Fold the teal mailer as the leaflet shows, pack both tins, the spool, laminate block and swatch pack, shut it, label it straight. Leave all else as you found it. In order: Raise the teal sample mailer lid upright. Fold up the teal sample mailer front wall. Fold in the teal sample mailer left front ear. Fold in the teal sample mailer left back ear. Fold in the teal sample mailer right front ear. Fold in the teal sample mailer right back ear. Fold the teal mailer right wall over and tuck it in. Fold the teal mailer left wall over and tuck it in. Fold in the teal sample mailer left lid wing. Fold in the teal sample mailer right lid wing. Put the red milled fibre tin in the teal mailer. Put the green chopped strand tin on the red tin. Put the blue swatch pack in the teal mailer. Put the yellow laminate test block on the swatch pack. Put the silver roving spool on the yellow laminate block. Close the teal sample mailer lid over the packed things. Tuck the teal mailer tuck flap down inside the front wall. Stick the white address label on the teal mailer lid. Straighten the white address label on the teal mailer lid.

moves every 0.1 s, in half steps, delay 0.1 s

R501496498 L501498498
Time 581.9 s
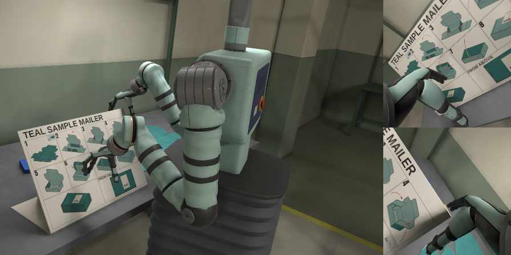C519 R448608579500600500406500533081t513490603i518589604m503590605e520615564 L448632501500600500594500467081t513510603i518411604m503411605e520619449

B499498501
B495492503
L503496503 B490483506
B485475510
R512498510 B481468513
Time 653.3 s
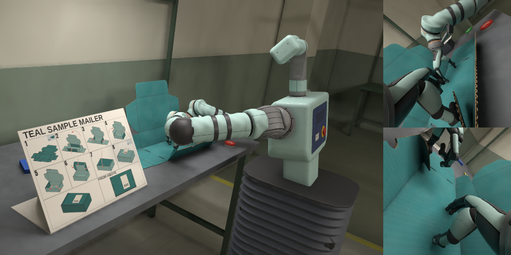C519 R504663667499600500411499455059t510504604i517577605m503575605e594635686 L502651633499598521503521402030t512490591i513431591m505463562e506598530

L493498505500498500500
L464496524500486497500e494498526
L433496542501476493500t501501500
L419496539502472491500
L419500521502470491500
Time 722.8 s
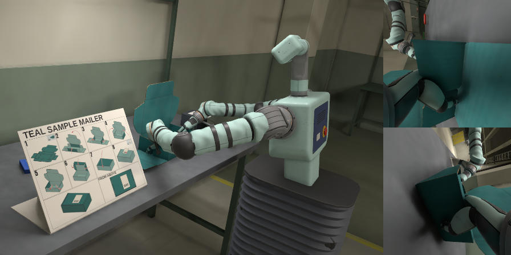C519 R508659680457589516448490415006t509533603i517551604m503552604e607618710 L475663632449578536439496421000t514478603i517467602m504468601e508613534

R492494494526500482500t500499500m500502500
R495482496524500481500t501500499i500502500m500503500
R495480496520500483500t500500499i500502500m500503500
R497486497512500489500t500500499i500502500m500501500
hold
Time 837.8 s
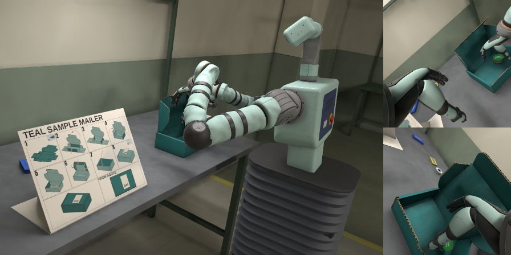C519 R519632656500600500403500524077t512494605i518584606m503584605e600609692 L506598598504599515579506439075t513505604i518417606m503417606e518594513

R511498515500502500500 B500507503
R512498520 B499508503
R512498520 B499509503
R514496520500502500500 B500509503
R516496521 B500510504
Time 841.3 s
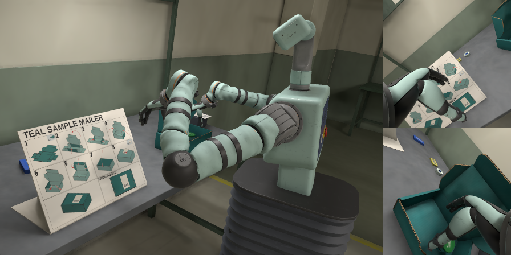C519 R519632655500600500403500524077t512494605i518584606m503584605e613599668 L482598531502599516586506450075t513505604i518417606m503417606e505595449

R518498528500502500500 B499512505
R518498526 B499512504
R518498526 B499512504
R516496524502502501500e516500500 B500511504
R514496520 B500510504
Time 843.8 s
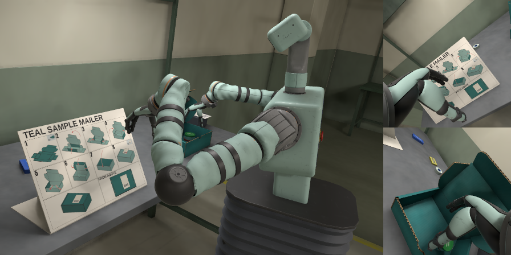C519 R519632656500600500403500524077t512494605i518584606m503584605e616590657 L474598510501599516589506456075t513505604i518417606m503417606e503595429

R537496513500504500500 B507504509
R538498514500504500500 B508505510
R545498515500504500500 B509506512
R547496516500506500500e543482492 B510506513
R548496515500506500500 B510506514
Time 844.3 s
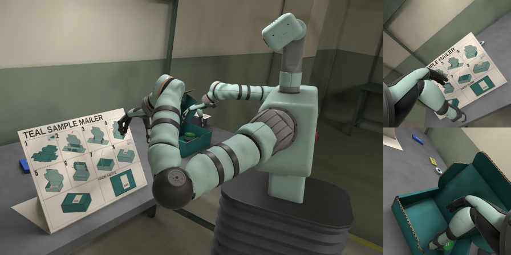C519 R519632656499600500403499524077t512494605i518584606m503584605e616584655 L470598504500599516591506459075t513505604i518417606m503417606e502595424

R551498517501506498500 B511507514
R555498518501506498500 B511507515
R555498518500506500500 B512507516
R560498519500506500500 B513508516
R560498522501506498500 B513508516
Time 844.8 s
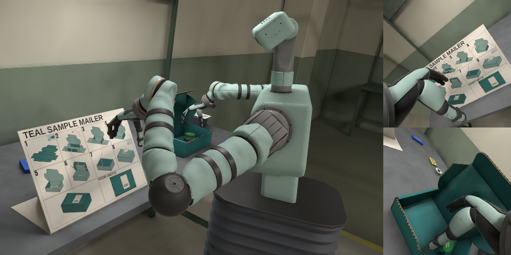C519 R519632656499600500403499524077t512494605i518584606m503584605e615582651 L464598495499599516593507465075t513505604i518417606m503417606e500595418

R561496521501508498500 B513508517
R566496522500508497500 B513508518
R567498523500508497500 B513509518
R567498523500508500500 B514509518
R567498523500508500500 B514509519
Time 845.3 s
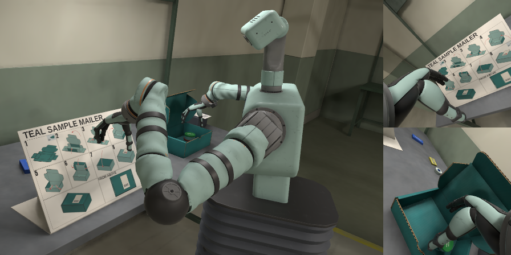C519 R519632656499600500403500525077t512494605i518584606m503584605e615585642 L457598484498599516596507471075t513505604i518417606m503417606e499595409

R567498526501508498500 B514509519
R569498524501508498500 B515509519
R570498523501508498500 B515509519
R569498524501508498500 B514509519
R569496524500508500500 B514509519
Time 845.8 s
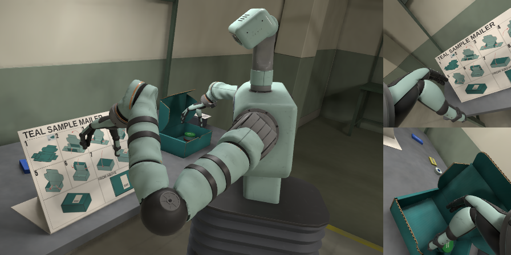C519 R518632656500600500403500525077t512494605i518584606m503584605e612586632 L451598472497599515597506478075t513505604i518417606m503417606e498595400

R569496524500508500500 B514508519
R569498524500508500500 B514508518
R566498524500506500500 B514509518
R564498523501506498500 B514509518
R564496520501508498500 B513508518
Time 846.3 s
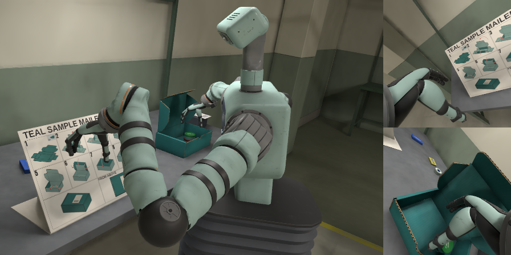C519 R518632656500600500403500524077t512494605i518584606m503584605e607585620 L446598460496599515599506485075t513505604i518417606m503417606e498595392

R561496521500508500500 B513508517
R562498523498506499500 B513508517
R558498521498506499500 B512508516
R557498519500506500500 B512507515
R555496518500506500500 B511507515
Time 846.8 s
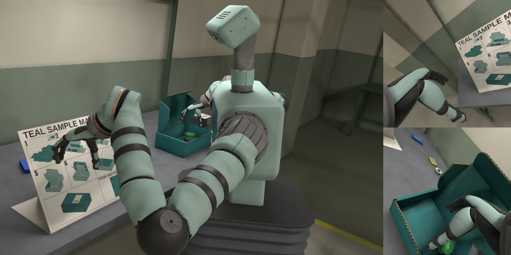C519 R518632656500600500403500524077t512494605i518584606m503584605e600585611 L443598449495599515599506492075t513505604i518417606m503417606e499595384

R550498519501506498500 B510507514
R548498517501506498500 B510506513
R547496516500506500500 B510505512
R540498515500504500500 B509505511
R537498515500504500500 B508505511
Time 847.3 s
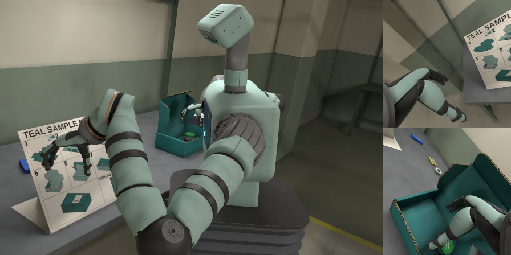C519 R517632656500600500403500525077t512494605i518584606m503584605e594584604 L440598440494599515600506497075t513505604i518417606m503417606e500595378

R537498513500504500500 B507505510
R533498510500504500500 B506504509
R529496509 B506503507
R525498508500502500500 B505503506
R519498508 B504503506
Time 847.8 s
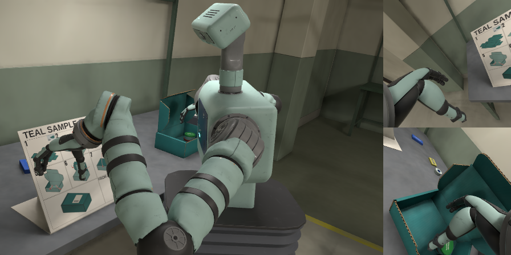C519 R517632656500600500403500524077t512494605i518584606m503584605e590584600 L439598434494599514600507500075t513505604i518417606m503417606e500595375

R516496506501502498500 B503502505
R513496503 B503501503
R509498502500502500500 B502501502
hold
R504498501
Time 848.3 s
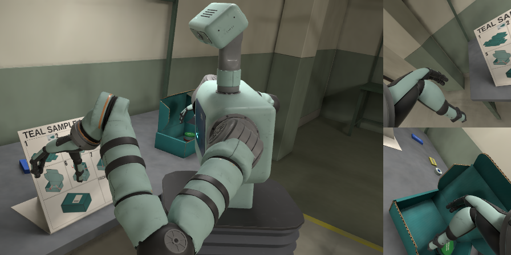C519 R517632655500600500403500525077t512494605i518584606m503584605e588584599 L439598432493599514600506501075t513505604i518417606m503417606e501595373

hold
hold
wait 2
L501496498
R501496498e498502499 Le495498496
Re498504499 Le491498495
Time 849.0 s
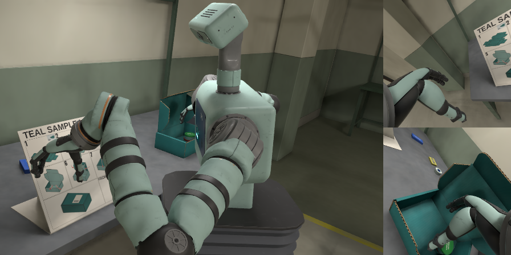C519 R517632656500600500403500525077t512494605i518584606m503584605e588584598 L439598432493599514600507501075t513505604i518417606m503417606e501595373

R500496500e495510496 L500496500e488498492
R500494500e494516495 L500494500e485496490
Re492524494 Le483498489
Re491526492 Le483498489
Re491526492 Le482498490
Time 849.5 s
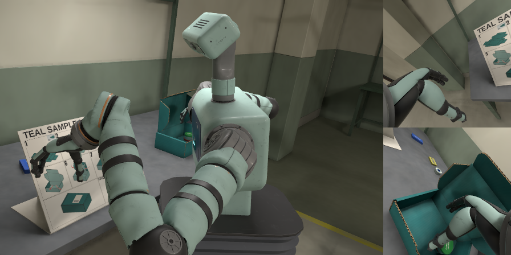C519 R517632656500600500403500525077t512494605i518584606m503584605e587589597 L439598432493599514600506501075t513505604i518417606m503417606e496594370

Re490528494 Le484500491
R503498500e490526494 Le487500491
Re490524494 Le488500492
Re488522495 L503498500e490502494
Re491516498 Le493504496
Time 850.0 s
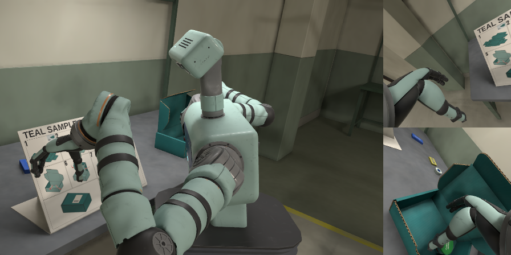C519 R517632656500600500403500525077t512494605i518584606m503584605e584596595 L439598432493599514600507501075t513505604i518417606m503417606e493594368

R501500498e494510498 L501498498e494504498
Re496506502
hold
hold
hold
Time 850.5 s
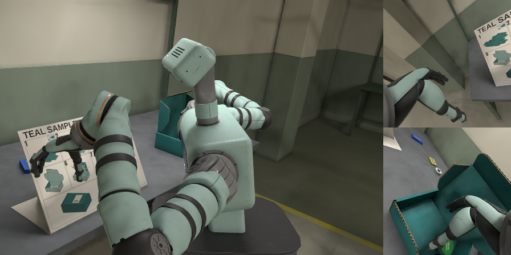C519 R517632656500600500403500525077t512494605i518584606m503584605e583598595 L439598432493599514600507501075t513505604i518417606m503417606e492594368

R500498500
hold
R498498480503492500500t500499500i500501500m500501500e503518490
R493500449509478502500e508548475
R488502427513468503500e507568467
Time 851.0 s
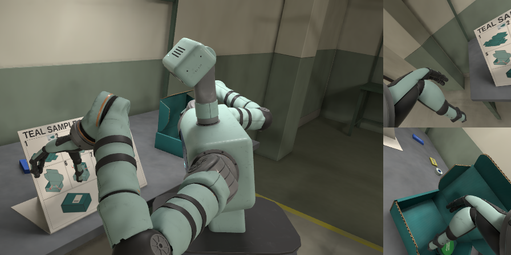C519 R516632652500600502402500520078t512494605i518585606m503584605e584603592 L439598432494599514600506501075t513505604i518417606m503417606e492595368

R486502420513464503500e502574467
R479504422510466503500e492574475
R468506426509466502500e485564487
R452508430506466502500e482544503 L502498501
R432510435502468501500e478524523
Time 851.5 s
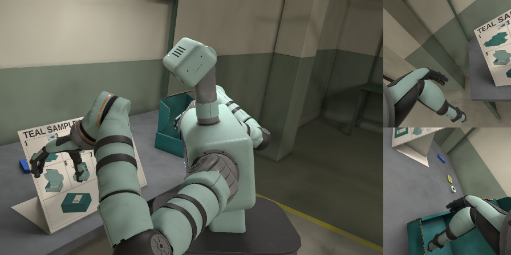C519 R509633632495599513401497488079t512493604i518585606m503585605e582620587 L439598432493599514600506501075t513505604i518417606m503417606e492595368

R417510437500470500500e472514542
R414510438497470500500e463516553
R411510448497474500500
R404508468499480502500
R398508484499486502500e421510580
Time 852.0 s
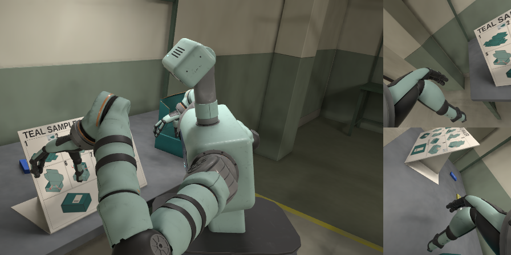C519 R486637616492599512407497462079t512493604i518585606m503585605e570623603 L439598432493599514600507501075t513505604i518417606m503417606e492595368

R395506494499490502500e411512577
R392504500500492503500e404506570
R394504502502492501500e400502562
R394506502502492501500
R394504502500492503500
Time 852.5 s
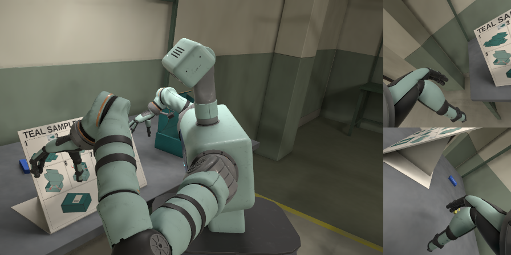C519 R456639615492599510411497454079t512493604i518585606m503585605e544624621 L439598432493599514600507501075t513505604i518417606m503417606e492595368

R393504496500494503500
R394504486500496503500e397494525
R397504476500496503500e398494518
R397504470e400490512
R397506467503498503500e398488505
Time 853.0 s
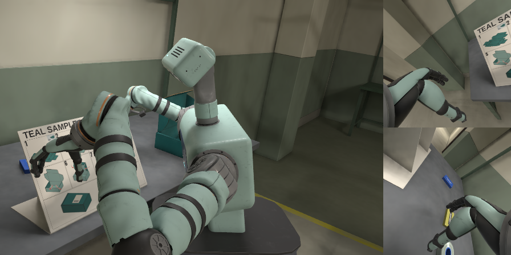C519 R427642612491599509414497449079t512493604i518585606m503585605e516620628 L439598432493599514600506501075t513505604i518417606m503417606e492595368

R399504467e400486497
R399504467500498503500e400490488
R399504467e398498479
R406502457500498503500e401508471
R418498439
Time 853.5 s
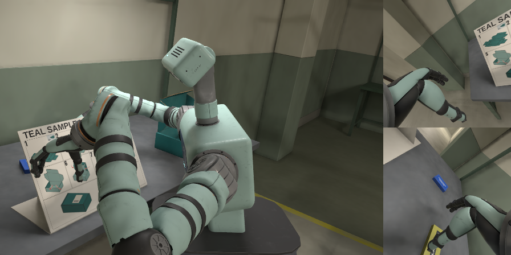C519 R399644603491599510415498447079t512493604i518585606m503585605e488618624 L439598432493599514600507501075t513505604i518417606m503417606e492594368

R430496422500498503500
R436492414
R439492411500496503500
R439492411
R437494410499498502500
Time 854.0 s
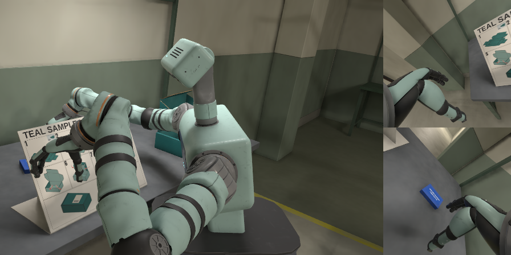C519 R380644581490599510417498445079t512493604i518585606m503585605e467620612 L439598432493599514600507501075t513505604i518417606m503417606e492594368

R437494410499498502500
R452494430500498503500
R479494466
hold
R504496501
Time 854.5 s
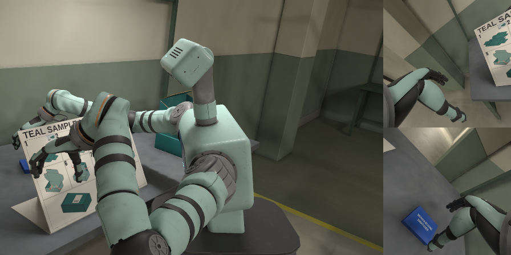C519 R368643564490599510418497443079t512493604i518585606m503585605e455621601 L438598432493599514600506501075t513505604i518417606m503417606e492594368

hold
R504514495
R509542487500498500500
R510554485e509538487
R505550494499498502500
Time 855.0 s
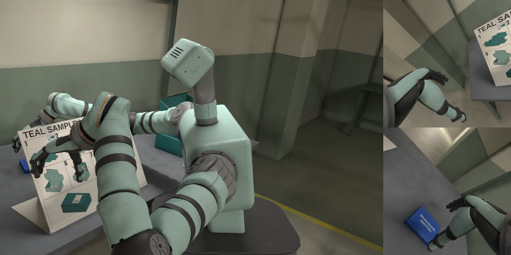C519 R369650563489599510418497443079t512493604i518585606m503585605e457626600 L439598432493599514600506501075t513505604i518417606m503417606e492594368

R503534500
hold
R503500500
hold
hold
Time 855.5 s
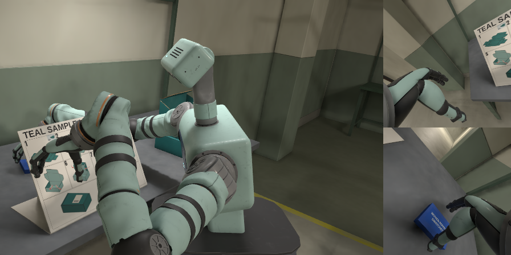C519 R369656562489599509418496442079t512493604i518585606m503585605e458628600 L439598432493599514600506501075t513505604i518417606m503417606e492594368

hold
R503512500t500503500m500498500
R503528500t500508500i500494500m500492500
R502526501t500512500i500490500m500489500
R502516501t500511500i500490500m500488500
R503506500t500510500i500491499m500488500
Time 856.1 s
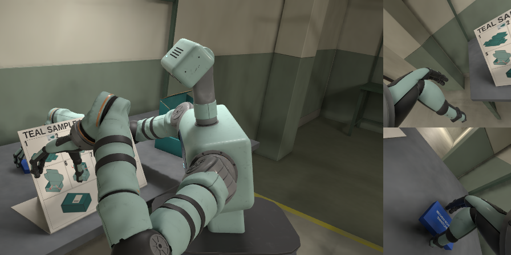C519 R369661562489599509418496442061t512503605i518577606m503576605e459631599 L439598432493599514600506501075t513505604i518417606m503417606e492594368

R503500500t500511500i500491500m500489500
Rt500499500i500490500m500501500
Rt501510499i499497500m500497499
Rt501522497i499492499m500494498
Rt502533494i499486498m500490498
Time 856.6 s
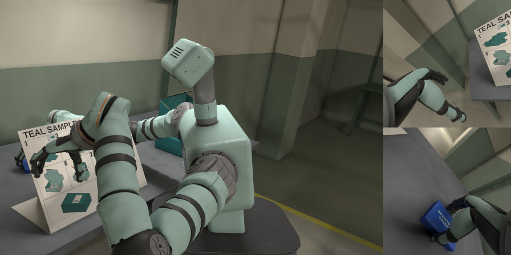C519 R369662562489599509418496442051t513507605i518570606m503570605e459631599 L439598432493599514600506501075t513505604i518417606m503417606e492594368

Rt502530494i500484498
R503486500t502530493i500481497m501487497
R503470500
R500452500
R506442505
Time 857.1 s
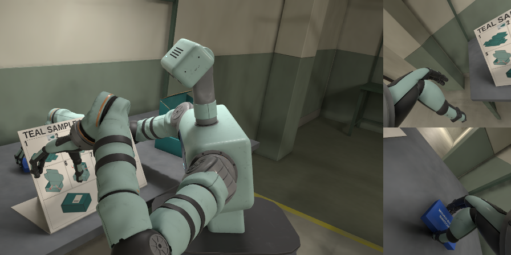C519 R369658562489599509418496442049t513509604i518570605m504571605e458628600 L438598432493599514600506501075t513505604i518417606m503417606e492594368

R528452535500502500500
R552466568500504500500
R564476583
R565478584500504497500
R564478583500506497500
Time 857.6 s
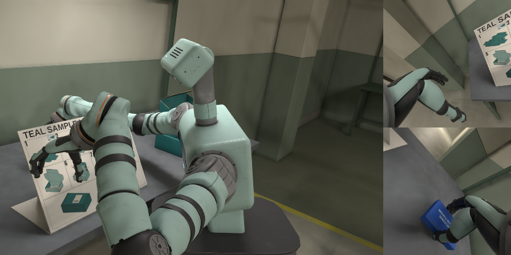C519 R380648577489599510417496444049t513509604i518570605m504570605e471622614 L439598432493599514600507501075t513505604i518417606m503417606e492594368

R565478581e569478548
R573480572500504500500e576480543
R580484563e583478541
R591486554501502498500e588480535
R595488546e590488527
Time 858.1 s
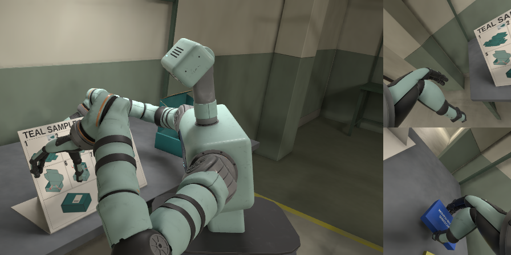C519 R399644596489599510415495447049t513509604i518570605m504570605e494617627 L439598432494599514600506501075t513505604i518417606m503417606e492595368

R597490543500502497500e592498518
R597492543500504497500e594508509
R597490543e591512501
R598490542
R600490537500504497500
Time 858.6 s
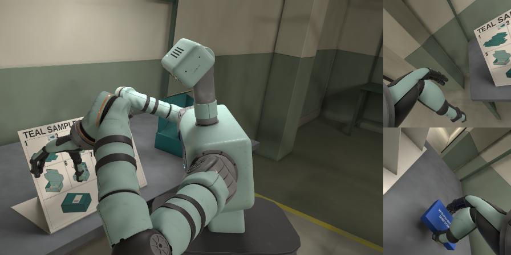C519 R425641608489599510414495449049t513509604i518570605m504570605e521620628 L439598432494599514600506501075t513505604i518417606m503417606e492595368

R600488530500506497500
R604486517501508498500
R605486503501510498500e595506468
R608484497500510497500e596502461
R606484496500510497500e594498454
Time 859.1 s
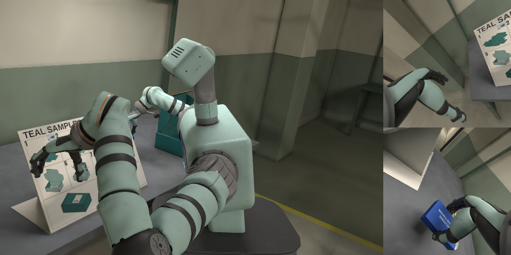C519 R453638613490599511411496455049t513509604i518570605m504570605e548622620 L439598432494599514600506501075t513505604i518417606m503417606e492595368

R606484496500512497500e598496444
R606484498498512499500e594496433
R607486501498512499500
R604486507500516497500
R599488526500524497500
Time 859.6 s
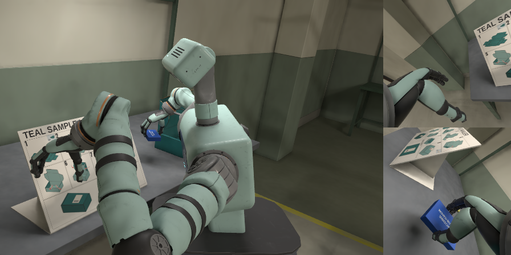C519 R482635613491599512406496465049t513509604i518570605m504570605e573621600 L439598432494599514600506501075t513505604i518417606m503417606e492595368

R593490545498532499500e553494425
R592490555498536499500e538496430
R591490556500536497500e535494438
R580492557501536498500e516508456
R563496559501538498500e502520476
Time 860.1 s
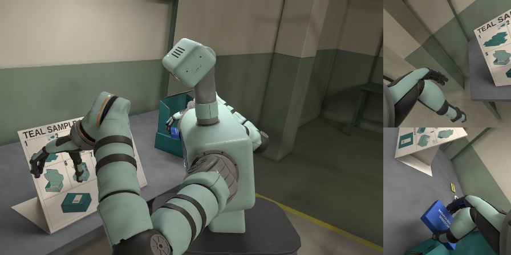C519 R506632625496599514400496495049t513509604i518570605m504570605e583621583 L439598432493599514600506501075t513505604i518417606m503417606e492595368

R538502561500538500500
R515504563500538500500
R507506563501538498500
R501508564501538498500
R481510568500538500500e472512545
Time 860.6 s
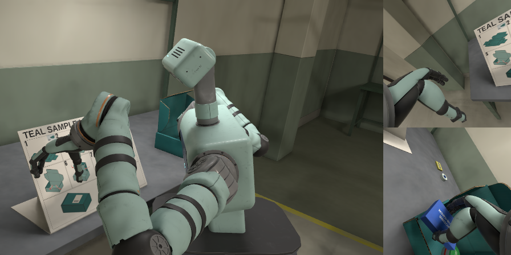C519 R513634642501599514405497530049t513509604i518570605m504570605e581622586 L438598432493599514600506501075t513505604i518417606m503417606e492595368

R463512568502536501500
R471508544503522500500
R490502515
hold
hold
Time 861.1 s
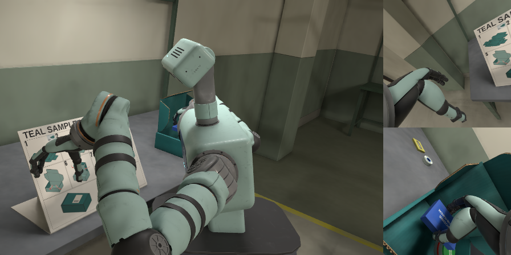C519 R507636653504599514412497548049t513509604i518570605m504570605e576624594 L438598432494599514600506501075t513505604i518417606m503417606e492595368

hold
hold
hold
R501498498
R501498498
